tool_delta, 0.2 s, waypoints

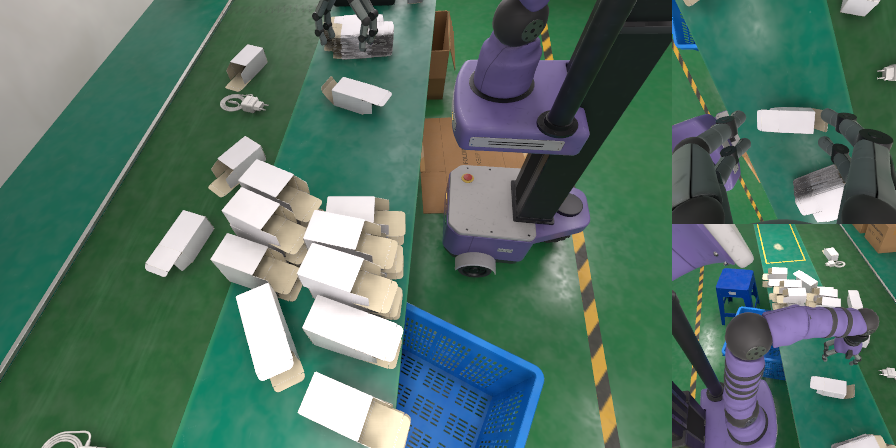R -36 481 802, -3 99 -15, -87 5 49, 84, tips 18 -50 147, 18 50 147, -18 50 147, -18 -50 147. Camera 1453, -10 84 54, 99 12 0

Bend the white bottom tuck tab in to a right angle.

R477531543499492502501t500500500i500500500m500500500r500500500
